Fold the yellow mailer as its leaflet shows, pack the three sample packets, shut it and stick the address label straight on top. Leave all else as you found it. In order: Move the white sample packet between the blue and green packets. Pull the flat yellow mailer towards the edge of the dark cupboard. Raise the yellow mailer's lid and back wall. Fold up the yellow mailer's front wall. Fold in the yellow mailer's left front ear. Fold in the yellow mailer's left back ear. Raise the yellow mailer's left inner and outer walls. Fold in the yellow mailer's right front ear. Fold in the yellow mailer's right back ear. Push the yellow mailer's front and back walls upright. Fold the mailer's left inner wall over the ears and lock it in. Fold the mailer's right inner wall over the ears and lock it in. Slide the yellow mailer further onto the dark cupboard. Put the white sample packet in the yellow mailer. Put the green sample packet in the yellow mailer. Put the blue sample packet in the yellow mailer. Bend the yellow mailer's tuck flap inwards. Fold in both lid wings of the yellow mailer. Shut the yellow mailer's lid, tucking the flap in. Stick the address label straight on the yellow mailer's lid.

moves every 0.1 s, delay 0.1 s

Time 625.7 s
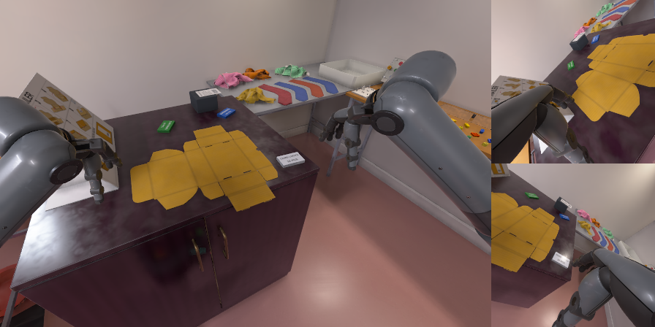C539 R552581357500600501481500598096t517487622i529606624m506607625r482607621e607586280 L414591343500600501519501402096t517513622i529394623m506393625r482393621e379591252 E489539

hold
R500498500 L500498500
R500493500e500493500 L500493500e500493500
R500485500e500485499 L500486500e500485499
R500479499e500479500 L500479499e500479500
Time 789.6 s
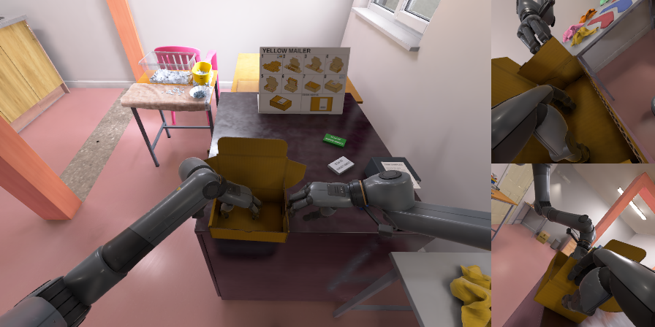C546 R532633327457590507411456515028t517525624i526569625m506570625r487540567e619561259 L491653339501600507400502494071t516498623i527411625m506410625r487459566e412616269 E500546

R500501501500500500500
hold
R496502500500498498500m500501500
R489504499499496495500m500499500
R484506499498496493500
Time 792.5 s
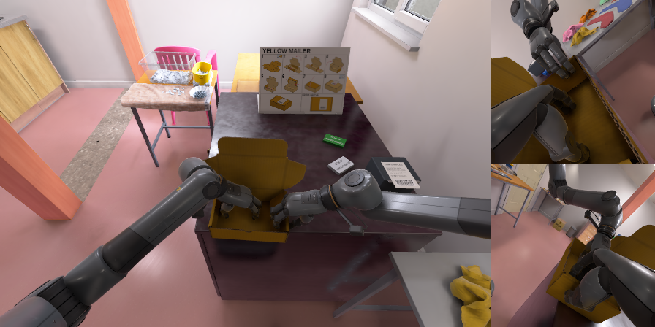C546 R525645326476597503404476511023t517534623i526573625m506574625r487540567e614563272 L491653339501600507400502494071t516498623i527410625m506410625r487459566e412616269 E500546

R503500502500500503500t504529486i499482495m500482493
R503500502501500504500t504529485i499482495m500482493r500500497
R502499501501501504500m500485495r500500497
R501498501500501504500t504526487r500500497
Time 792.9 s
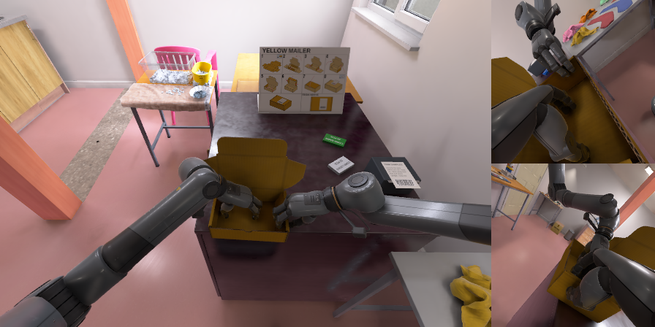C546 R525646326472596503405472511011t517541621i525567624m506568623r487540563e615566270 L491653339501600507400502493071t517498623i527411625m506410625r487459566e412616269 E500546

R501498501500500505500i499485496m500485494r500500497
R501499501501500505500t505527487i499484496m500484494r500500497
R501499501501500504500
R501499501500500504500i499484495m500484493r500501498
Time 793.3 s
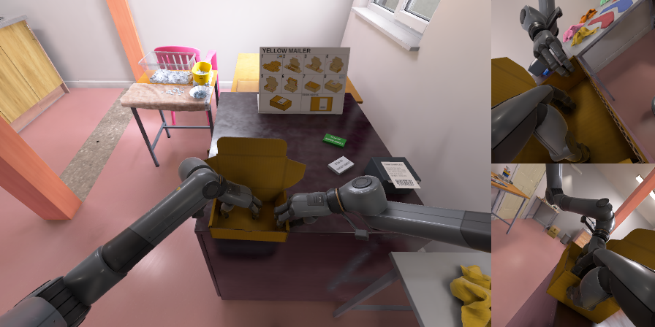C546 R526646326466594504407466511010t517541621i525567624m506569624r487540559e615568268 L491653339502600507400502493071t517498623i527410625m506410625r487459566e412616269 E500546

R501499501500500505500
R501499501501501505500
R501499500501501505500m500483492r500501499
R501499500501500505500
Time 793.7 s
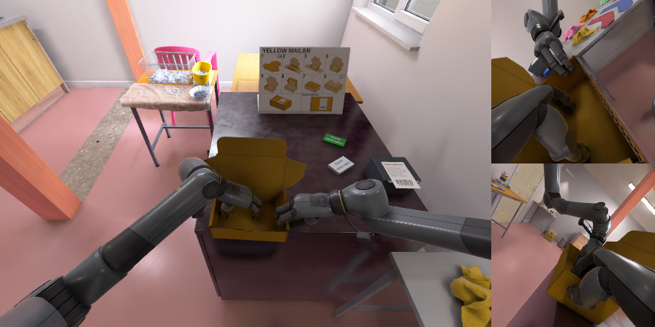C546 R526646327460592505409460511010t517541621i525568625m506569625r487541558e616571266 L491653339502600508400502493071t517498623i527410625m506410625r487459566e412616269 E500546

R501499501501500505500
R501499501500500505500
R501499500500500504500
hold
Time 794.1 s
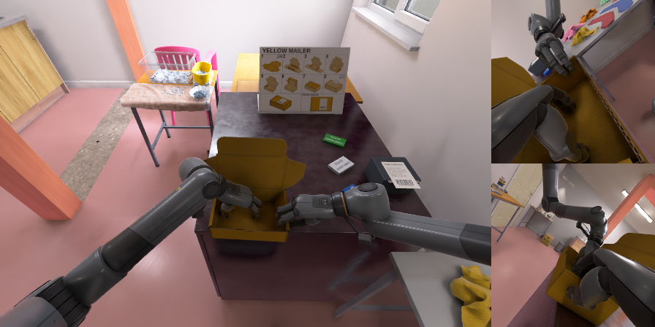C546 R526646326455589505412454510010t517542621i525568625m506569625r487542557e616573264 L491653339502600507400502493071t517498623i527410625m506410625r487459566e412616269 E500546

Rt505525487i499483494m500482492r500501499
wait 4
R500497500
hold
hold
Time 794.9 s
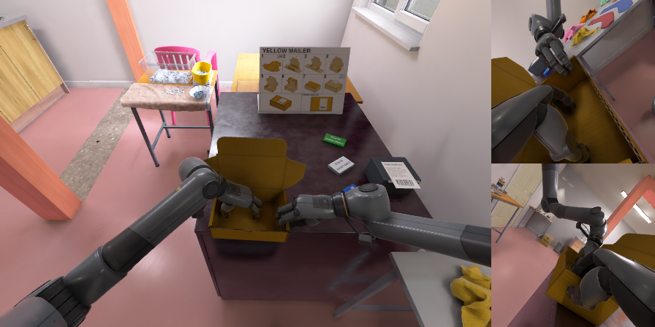C546 R526646326454589505412454511010t517542621i525568625m506569625r486543556e616573264 L491653339502600507400502493071t517498623i527410624m506410625r487459566e412616269 E500546

hold
R501498500500500502500t505524488i499482494
R501498500501500504500
R502499500501500505500
R502499500500500505500
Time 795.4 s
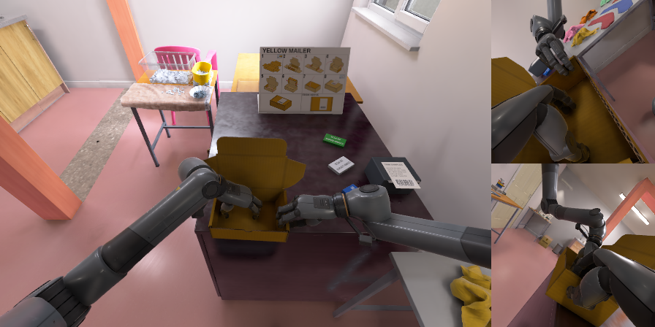C546 R526646326452587506413452510010t517542621i525568625m506569625r486543556e616574263 L491653339502600507400503494071t517498623i528410624m506410625r487459566e412616268 E500546

R501499501500500504500
R501498501501500504500
R502498500501501504500
R501499500500501504500
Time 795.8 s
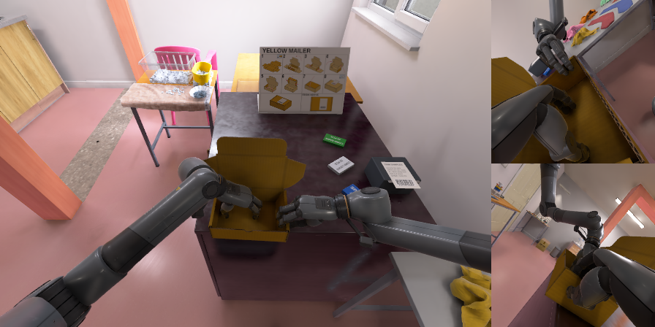C546 R526646326448585506415448510010t517542621i525568625m506569625r486543556e616576262 L491653339502600507400503494071t517497623i528410624m506410625r487459566e412616268 E500546

R501499500500500505500
R502499501501500505500
Rt505523489m500481490
hold
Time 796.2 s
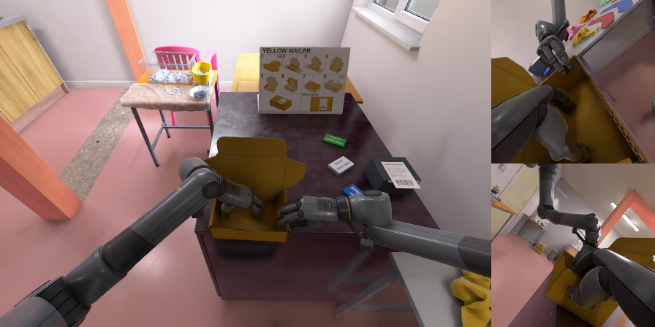C546 R526646326444583507418444510010t517542621i525568625m506569625r486543556e616578261 L491653339502600507400502493071t517497623i528410624m506410625r487459566e412616268 E500546

hold
hold
hold
hold
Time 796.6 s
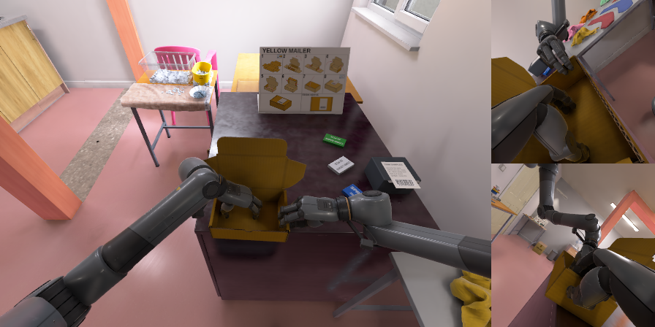C546 R526646326444583507418444510009t517542621i525567624m506568624r486543556e616578261 L491653339502600507400502493071t517497623i528410624m506410625r487459566e412616269 E500546

hold
hold
hold
hold
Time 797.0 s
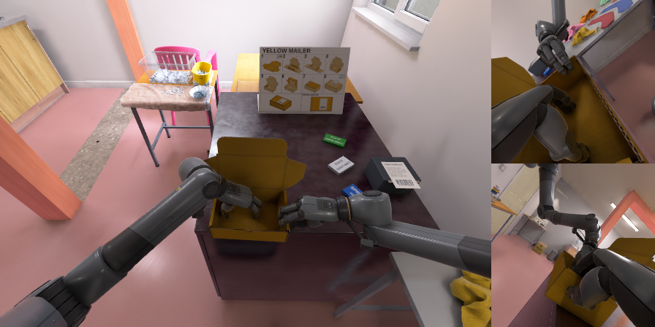C546 R526646326444583507418444510009t517542621i525567624m506568624r486543556e616578261 L491653339502600507400502493071t517497623i528410624m506410625r487459566e412616269 E500546

hold
R500498500500500501500
R500499500499500497500t504516493i499487495m500486493
R499499500499500494500t503510497i499491497m500490495
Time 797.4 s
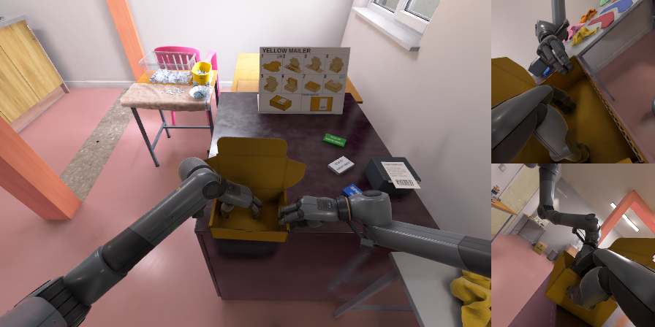C546 R526646326445583506417444510009t517542621i525566624m506567624r486543556e616578261 L491653339502600507400502493071t517497623i528410624m506410625r487459566e412616269 E500546

R498499500499500492500t502507498i500493497m500492496
R498500500499500492500t502505498i500495498m500493497
R498500501499500492500t502505499i500496499m500495498
R498501501499500491500t501504499i500497499m500496498
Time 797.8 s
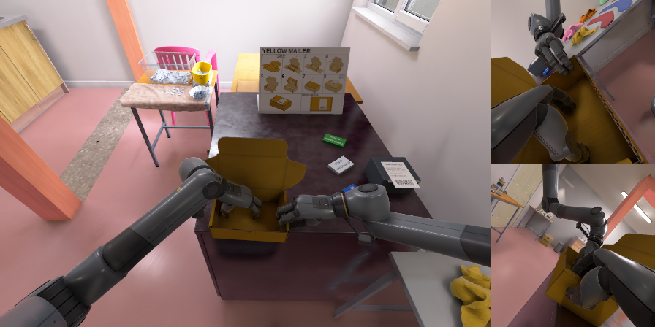C546 R526646326456590505411455510010t517540622i525566623m506567624r486543556e616573264 L491653339501600508400502494071t517497623i528410625m506410625r487459566e412616269 E500546

R497502501499500491500t501503499
R497502501499500491500i500498500m500497499
R497503500498500491500t501503499i500499500m500498499
R497503500498500491500
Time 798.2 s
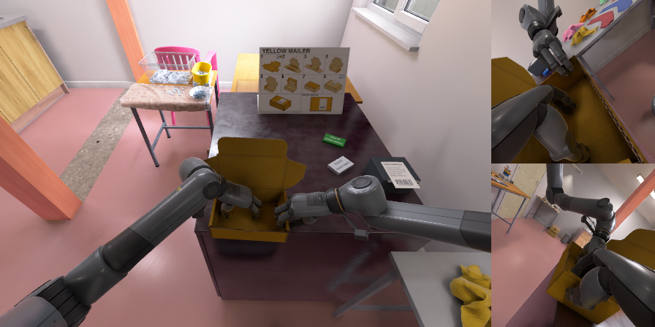C546 R525646327469595504406468511010t517539622i525565624m506566623r486543556e615568268 L491653340501600508400502493071t517498623i528410625m506410625r487459566e412616269 E500546

R497504501499500491500m500499500
R497504501499500492500
R498503501499500495500i501500500
Rt500503499
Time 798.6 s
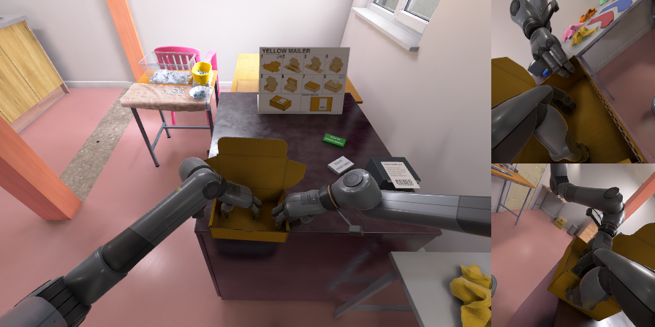C546 R525646327480598503403480512011t518539622i525565623m506566623r486543556e613563273 L491653340501600508400502493071t517498623i528410625m506410625r487459566e412616269 E500546

hold
Ri500499500
Rt501507498i500497499m500497499r500499501
Rt502518493i500492498m500492497r500499502
Rt504529486i499486495m500486494
Rr500501500
Rt504528486
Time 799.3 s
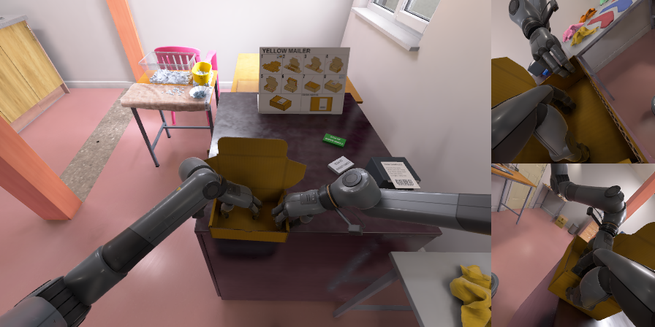C546 R525646327481598502403481512008t517540622i525564623m506565623r487542558e613562274 L491653339501600508400502493071t517498623i528410625m506410625r487459566e412616269 E500546

Ri499487496r500500499
hold
hold
hold
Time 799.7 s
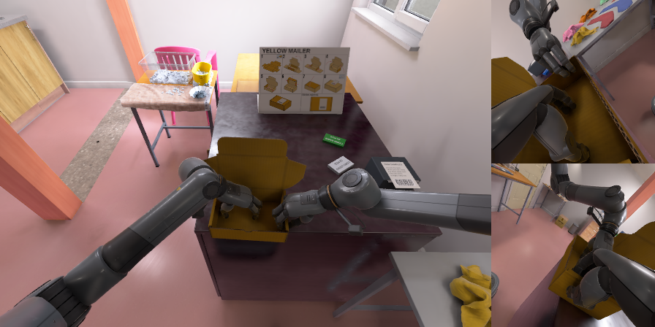C546 R525647327481598502403481512004t517542621i525562623m506563622r486543557e613562273 L491653339501600508400502493071t517498623i527410625m506410625r487459566e411616269 E500546

R498502501500500502500
R499502501500500504500
R499501501500500505500
R499501501501500505500
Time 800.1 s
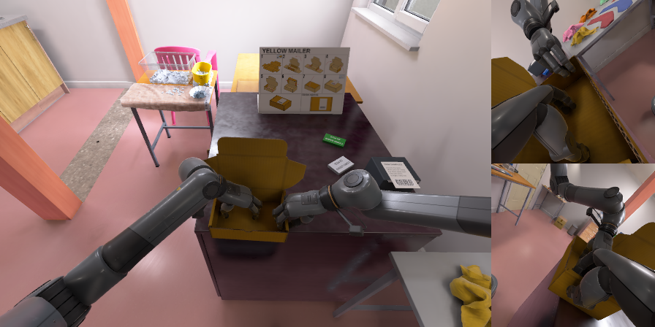C546 R525647327479598502403478512004t517542621i525562623m506563622r486543557e613563272 L491653339501600508400502493071t516498623i527410625m506410625r487459566e412616269 E500546

R499501501501500505500
R499501501500500505500
R499501501500500505500
R499501501501500505500
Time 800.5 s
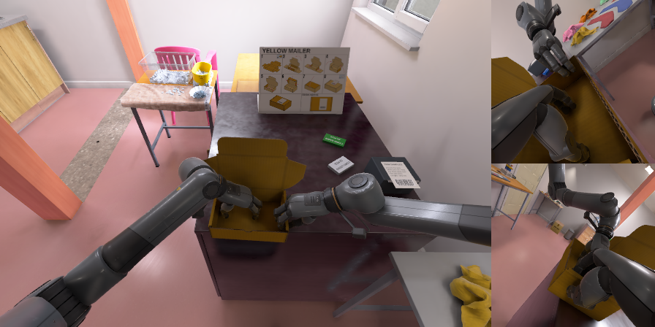C546 R526647326472596503405472511004t517543621i525562623m506564622r486543557e614566270 L491653339501600508400502493071t516498623i527410625m506410625r487459566e412616269 E500546

R500501501501500505500
R500500501501500505500
R500500501501500505500
R500500501500500506500
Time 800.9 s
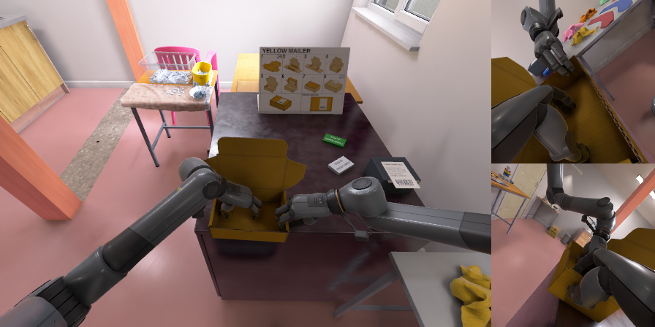C546 R526647326466594504407465511004t517543621i525563623m506564623r486543557e615569267 L491653339501600508400502493071t517498623i528410625m506410625r487459566e412616269 E500546

R500500501500500506500
R500500501501500505500
Rt504524488i499486495m500487494
hold
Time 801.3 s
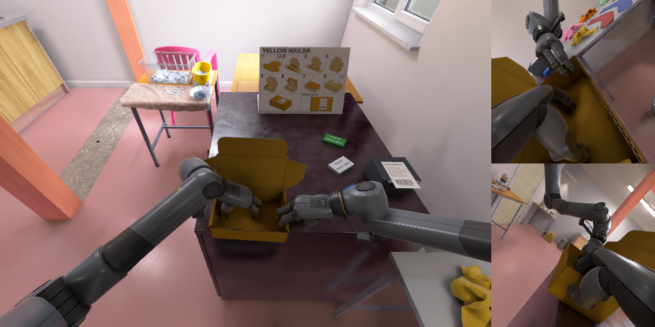C546 R526647326459591505410459510004t517544621i525563624m506565623r486543557e615572265 L491653339501600507400502493071t517498623i528410625m506410625r487459566e412616269 E500546

R499499501
hold
R499499501500501500500
R498500501499501496500
R497502501499500492500
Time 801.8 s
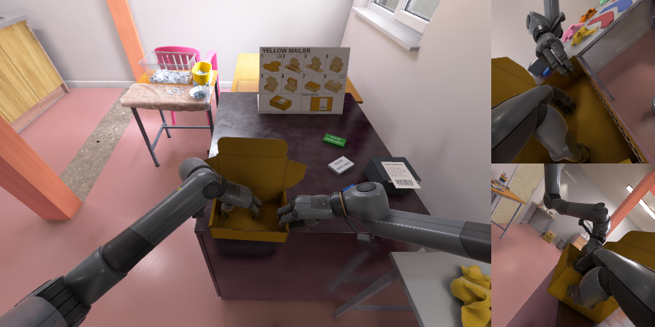C546 R526647326460591505409459511004t517544621i525564624m506565623r486543557e615572265 L491653339501600508400502493071t517498623i527410625m506410625r487459566e412616269 E500546

R496503501499500490500
R496505501498500489500
R496506501498500489500
R496508500498500489500e493484517
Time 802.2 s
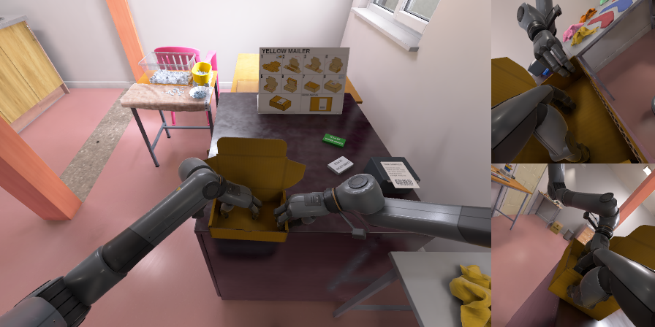C546 R525647327474596503404474512004t517544621i525563623m506564623r486543557e614567270 L491653340501600508400502493072t516498623i527411625m506410625r487459566e411616269 E500546

R496510500498500489500
R496512501498499490500t505525486i499488496m500488495 L498506500
R496514500498499491500
R497515500498500491500
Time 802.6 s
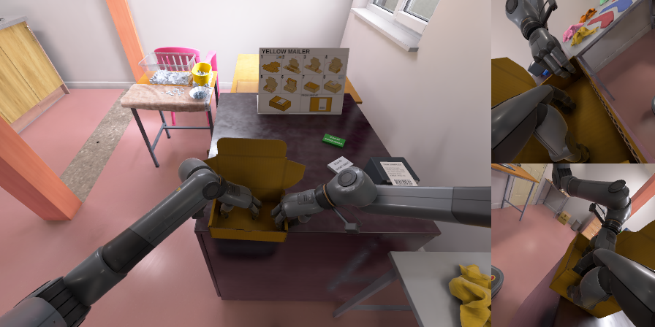C546 R525647327488599502401487511003t517543621i525562623m506563622r486543557e611560277 L491653340501600508400502493072t516498623i527410625m506410625r487459566e411617269 E500546

R497516500498500489500
R497516500497500488500
R498516500497500491500
hold
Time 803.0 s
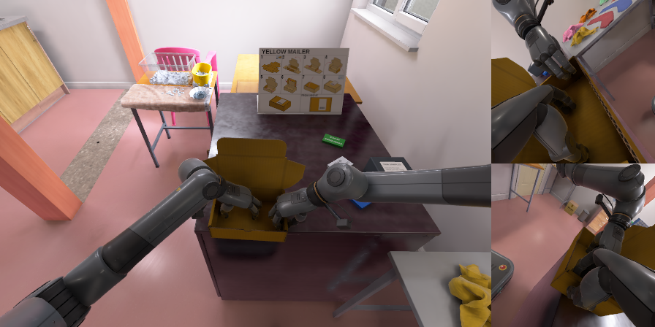C546 R525648328501600501401501512003t517542620i525561623m506562621r486543557e607553284 L491653340501600508400502493072t515498623i528410625m506410625r487459566e411617269 E500546

hold
R500513500 L500494501
R500511500 L501480500
R500509500 L500468499t500500501i500499500m500499500r500500501
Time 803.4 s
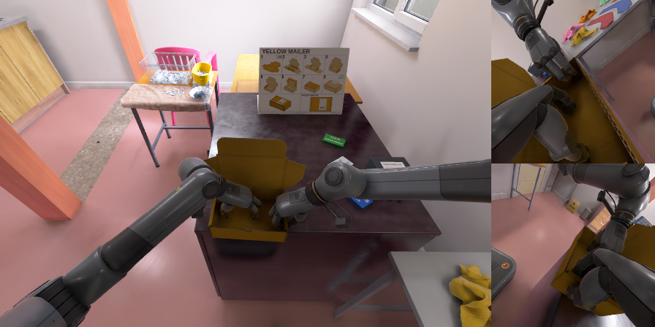C546 R525647327502600500401502512003t517542621i525561623m506562621r486543557e606552285 L491651339501600507400502494071t517497623i528410625m506410625r487459566e411616269 E500546

R500507500 L497465497
R500505500 L493463495499500499500
R500503500 L487464494499499498500
R500501500 L474473496498499496500t500500499
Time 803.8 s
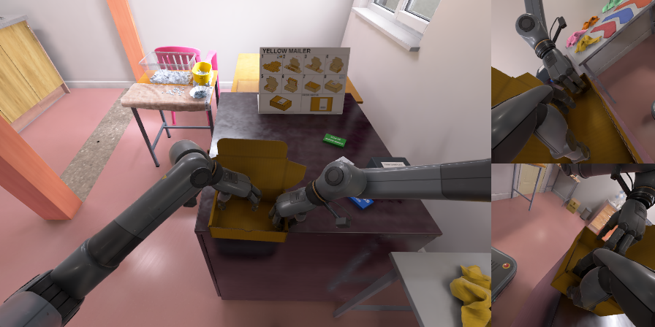C546 R525647327503600499401503512004t517542621i525562623m506562621r486543557e606551284 L489635336503600507400503493072t517497624i528409625m506409625r487459566e409614271 E500546

R500499502 L461484498498499493500e482499482
R501499511500499500500 L455489499498499492500e482500477
R502500521500498500500 L454491500497499491500
R504501526 L455492503497499491500
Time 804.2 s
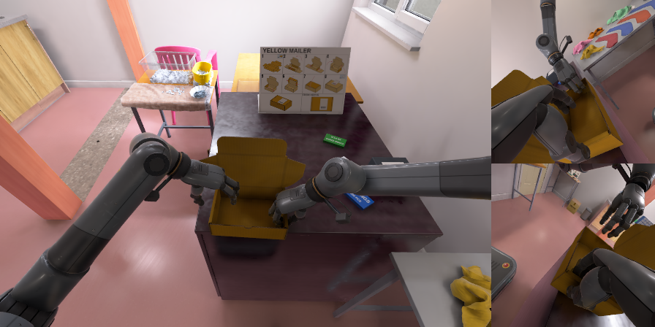C546 R525646330503600499401503510004t517542621i525562623m506563622r486543557e606551284 L473627335513599505401513491072t517497623i528409625m506409625r487459567e401613264 E500546

R504501527500498499500 L455494507498498491500
R503501527 L456497513499496491500
R502501526500498500500 L457500518500495491500
R502500527500498500500 L458501522501495490500
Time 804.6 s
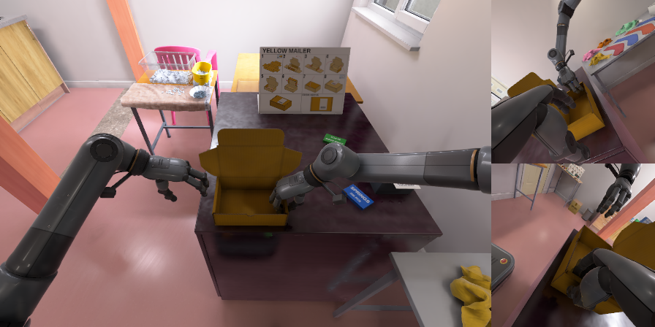C546 R527647341503600499400503507004t517542621i525562623m506563622r486543557e602554289 L453625339527596504405527487072t517497623i528409625m506409625r487459567e395612256 E500546

R503501525500498500500 L462501522501495491500
R502501515 L477501514501497495500
hold
R501500500 L500499500
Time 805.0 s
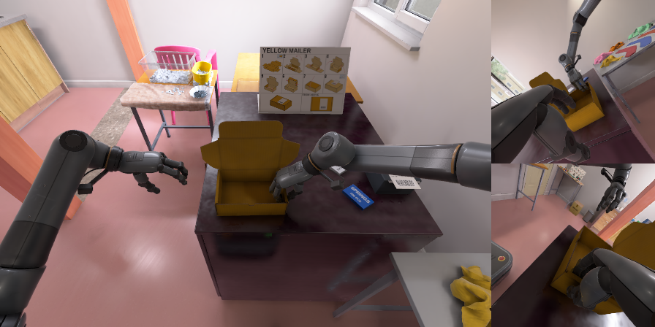C546 R528647349503600499400503504004t517542621i525562623m506563622r486543557e599558292 L441625346537593507409538482072t517497623i528409625m506409625r487459567e395611256 E500546

L501499499
L500500500500500500500 B501500500
L500501500 B509500500
B524500500
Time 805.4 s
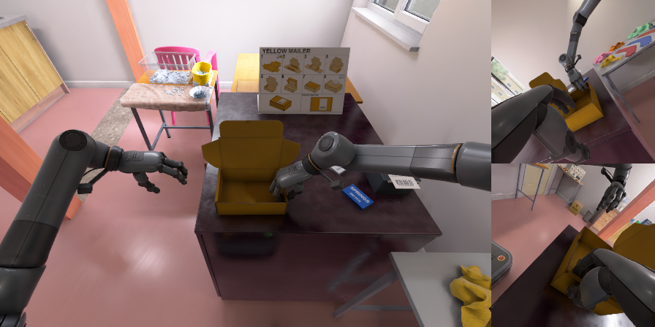C546 R527647350503600499400503505004t517542621i525562623m506563622r486543557e598558292 L441624346537593507409538482072t517497623i528409625m506409625r487459567e394611257 E500546

B538500501
B546500501
B547500501
B541500501
